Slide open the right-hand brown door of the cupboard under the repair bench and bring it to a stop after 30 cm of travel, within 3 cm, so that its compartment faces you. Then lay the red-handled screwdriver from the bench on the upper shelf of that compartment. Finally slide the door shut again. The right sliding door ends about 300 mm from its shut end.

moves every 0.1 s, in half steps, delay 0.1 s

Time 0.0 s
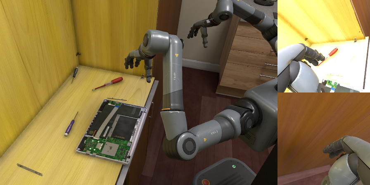C539 R585649544500600501450499587096t517487622i529606624m506607625r482607621e679632544 L510645462499600501550501413096t517513622i529394623m506393625r482393621e542660379

hold
R500496500 L500496500
R500488500e500488500 L500488500e500488500
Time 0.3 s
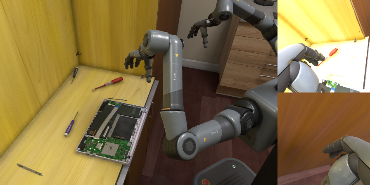C539 R585649544500600501450499587096t517487622i529606624m506607625r482607621e679632544 L510645462499600501550501413096t517513622i529394623m506393625r482393621e542659380

R500476500e500474500 L500476500e500476500
R502464500e500464500 L502464500e500464500
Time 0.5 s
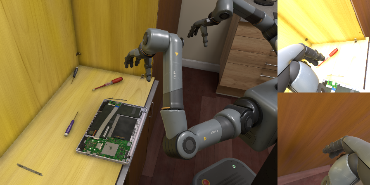C539 R585646544500600501450499587096t517487622i529606624m506607625r482607621e679630544 L510642462499600501550501413096t517513622i529394623m506393625r482393621e542657380

R502454500e500458498 L502454500e500458502
R500452500e498458498 L500452500e498456502
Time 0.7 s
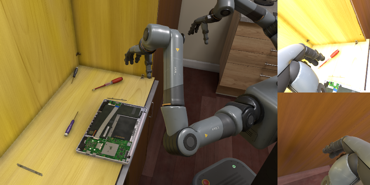C539 R586641544500600501450499587096t517487622i529606624m506607625r482607621e679625544 L510637462499600501550501413096t517513622i529394623m506393625r482393621e542652380

R500454500e498458500 L500454500e498456502
R500456500e500456500 L500456500e500456500
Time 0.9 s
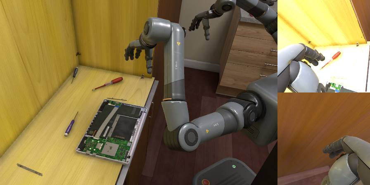C539 R586637544500600501450499586096t517487622i529606624m506607625r482607621e679623544 L510633462499600501550501413096t517513622i529394623m506393625r482393621e542650380

R500458500e500456500 L500458500e500456500
R502458500e500458500 L500458500e500458500
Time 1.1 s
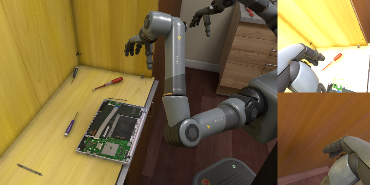C539 R585632544500600501450499586096t517487622i529606624m506607625r482607621e679618544 L510628462499600501550501413096t517513622i529394623m506393625r482393621e542645380

R500458500e500458500 L500458500e500458500
R500458500e500458500 L502458500e500458500
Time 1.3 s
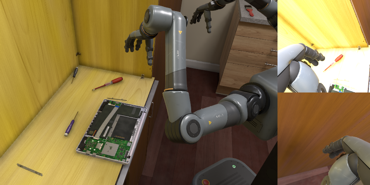C539 R586627544500600501450499587096t517487622i529606624m506607625r482607621e679613544 L510624462499600501550501413096t517513622i529394623m506393625r482393621e542640380

R500460500e500458500 L502458500e500458500
R502460500e500460500 L500460500e500460500
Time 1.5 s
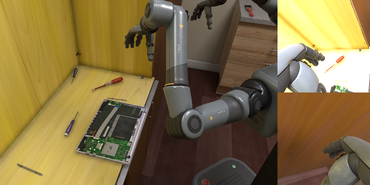C539 R585623544500600501450499586096t517487622i529606624m506607625r482607621e679608544 L510619462499600501550501413096t517513622i529394623m506393625r482393621e542635380

R500460500e500460500 L500462500e500460500
R500460500e500460500 L500460500e500460500
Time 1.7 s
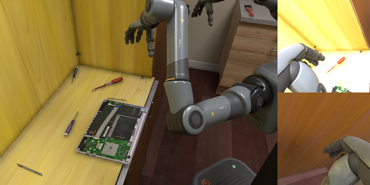C539 R586617544500600501450499587096t517487622i529606624m506607625r482607621e679602544 L510614462499600500550501413096t517513622i529394623m506393625r482393621e542628380

R500460500e500460500 L500460500e500460500
R500460500e500460500 L500460500e500460500
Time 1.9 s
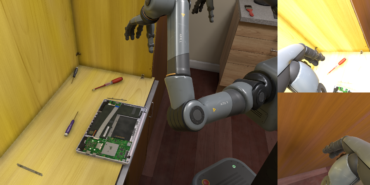C539 R585613544500600501450499586096t517487622i529606624m506607625r482607621e679597543 L510609462499600501550501413096t517513622i529394623m506393625r482393621e542624380

R500460500e500460500 L500460500e500460500
R502466500e500462502 L500464500e502464498
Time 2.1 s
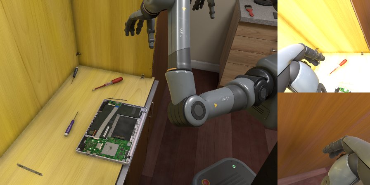C539 R585609544500600501450499587096t517487622i529606624m506607625r482607621e679595543 L510606462499600501550501413096t517513622i529394623m506393625r482393621e542622380

R502476500e503468504 L502474500e501472496
R500488500 L502488500e502482498
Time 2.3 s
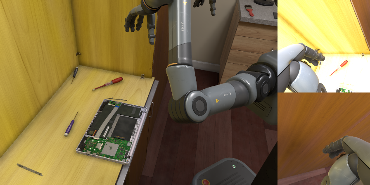C539 R586606544500600501450499587096t517487622i529606624m506607625r482607621e679591544 L510602462499600501550501413096t517513622i529394623m506393625r482393621e542618380

hold
hold
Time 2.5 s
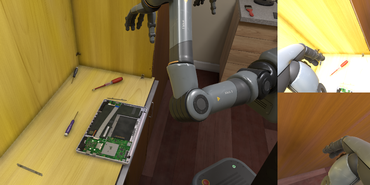C539 R586605544500600501450499587096t517487622i529606624m506607625r482607621e679589544 L510601462499600500550501413096t517513622i529394623m506393625r482393621e542616379

R500496500
hold
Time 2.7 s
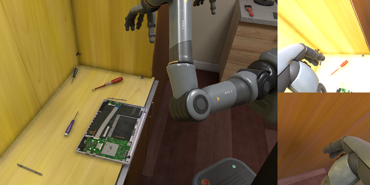C539 R585605544500600501450499587096t517487622i529606624m506607625r482607621e679589544 L510601462499600500550501413096t517513622i529394623m506393625r482393621e542616379

Lm500501500r500501500
L498504500501502504500t500495502i499506501m500506500r501506500
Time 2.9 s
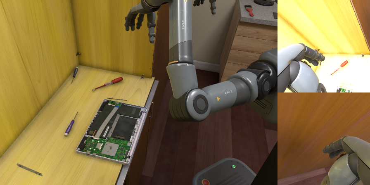C539 R586605544500600501450499586096t517487622i529606624m506607625r482607621e679589544 L510601462499600501550501413096t517513622i529394623m506393625r482393621e542616379

L495516503500504508500t500489502i499511501m500512500r501512500
L487540507501508512500i499511501m500512500r501512500
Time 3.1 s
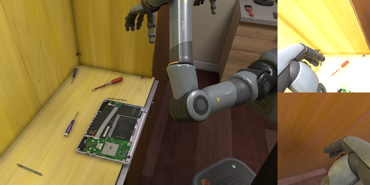C539 R586605544500600501450499587096t517487622i529606624m506607625r482607621e679589544 L509602462497600501549502413096t517510623i529398624m506396625r482397621e542616379

L480566510503510516500t500489500i499512500m500512500r501512500
L475586516505508515500t500490500i499512500m500512500r501512500
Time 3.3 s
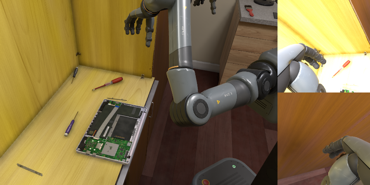C539 R586605544500600501450499587096t517487622i529606624m506607625r482607621e679589544 L507610464491600502545506411078t517501624i528407625m506406625r483407621e544622377

L472598522505508513500t500490500i499511500m500512500r501512500
L473604526507508513500t500488500i499511500m500512500r501512500
